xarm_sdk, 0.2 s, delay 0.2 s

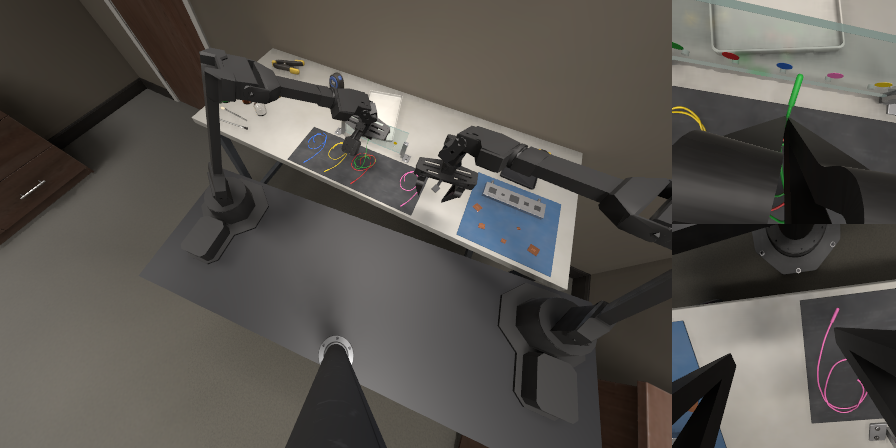R 286 -101 122, -5 -2 -100, -2 100 -2, 66. L 466 150 93, 44 -7 -89, -19 -98 -1, 1. Camera -151 23 682, 39 16 -91, 38 -92 0
right.set_servo_cartesian([285.9, -100.9, 121.6, -179.0, -3.1, -179.0])
right.set_gripper_position(850)
left.set_servo_cartesian([465.5, 149.5, 93.0, -179.1, -26.7, -11.4])
left.set_gripper_position(10)

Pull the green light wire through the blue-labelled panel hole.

right.set_servo_cartesian([285.9, -100.9, 121.6, -178.9, -3.1, -178.9])
left.set_servo_cartesian([469.0, 149.3, 83.6, -179.0, -26.7, -11.1])
left.set_gripper_position(0)
